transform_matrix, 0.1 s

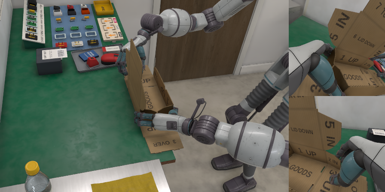R 687 -171 855, 5 55 -83, 99 9 13, 55, tips 21 20 153, 30 96 155, 6 95 154. L 654 91 835, 4 -88 -47, -100 -4 -1, 119, tips 21 22 147, 30 -139 146, 7 -138 151. Base. Camera 980 914 1731, -23 -70 -68, -96 26 6
right matrix: -0.144 0.988 0.055 0.687 0.828 0.090 0.554 -0.171 0.542 0.125 -0.831 0.855; gripper: 0.055; thumb: 0.021 0.020 0.153; index: 0.030 0.096 0.155; middle: 0.006 0.095 0.154
left matrix: 0.009 -0.999 0.043 0.654 -0.475 -0.042 -0.879 0.091 0.880 -0.013 -0.475 0.835; gripper: 0.119; thumb: 0.021 0.022 0.147; index: 0.030 -0.139 0.146; middle: 0.007 -0.138 0.151
base: 0.000 0.000 0.000

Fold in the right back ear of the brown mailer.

right matrix: -0.260 0.960 0.105 0.669 0.851 0.177 0.495 -0.167 0.457 0.218 -0.862 0.852; middle: 0.006 0.096 0.154
left matrix: 0.017 -0.999 0.035 0.654 -0.476 -0.039 -0.878 0.091 0.879 -0.001 -0.477 0.832; thumb: 0.019 0.011 0.150; index: 0.029 -0.132 0.149; middle: 0.005 -0.125 0.153
